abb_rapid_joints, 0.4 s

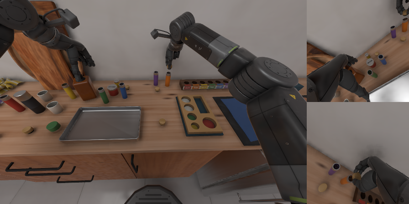R joints 109 11 -81 48 -112 76 -143, 716 -89 146, 0 0 -100, 100 0 0, 17, tips 15 31 123, 24 61 125, 4 65 125, -10 43 56, -22 42 51. L joints 106 53 -62 101 75 -98 42, 527 274 212, 0 0 -100, -100 0 0, 96, tips 15 12 123, 21 -106 124, 4 -106 125, -13 -107 122, -28 -104 102. Torso joints 206. Base. Head 0 37. Camera 146 2 411, 71 0 -71, 0 -100 0
T_ROB_R: MoveAbsJ [108.5,11.3,-81.0,48.0,-111.5,75.7,-142.6], vmax, fine, tool0;
T_ROB_R: g_MoveTo 17.2;
T_ROB_R: Set_thumb [14.9,31.0,123.4];
T_ROB_R: Set_index [24.1,60.8,124.8];
T_ROB_R: Set_middle [4.1,65.4,125.2];
T_ROB_R: Set_ring [-9.9,42.6,55.6];
T_ROB_R: Set_little [-21.8,41.9,51.0];
T_ROB_L: MoveAbsJ [106.5,53.3,-61.9,100.7,74.8,-97.7,42.3], vmax, fine, tool0;
T_ROB_L: g_MoveTo 96.0;
T_ROB_L: Set_thumb [15.1,12.0,123.1];
T_ROB_L: Set_index [21.1,-105.7,124.2];
T_ROB_L: Set_middle [4.0,-106.2,125.3];
T_ROB_L: Set_ring [-12.5,-106.9,121.5];
T_ROB_L: Set_little [-28.1,-104.4,102.2];
Set_torso [205.7];
Set_base [0.0,0.0,0.0];
Set_head [0.0,37.2];

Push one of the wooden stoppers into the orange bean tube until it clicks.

T_ROB_R: MoveAbsJ [107.2,11.6,-81.6,48.8,-112.1,74.6,-141.7], vmax, fine, tool0;
T_ROB_R: g_MoveTo 1.8;
T_ROB_R: Set_thumb [21.9,79.5,93.3];
T_ROB_R: Set_index [19.2,32.1,109.7];
T_ROB_R: Set_middle [4.4,35.4,106.3];
T_ROB_R: Set_ring [-10.0,42.8,55.3];
T_ROB_R: Set_little [-21.5,41.9,51.1];
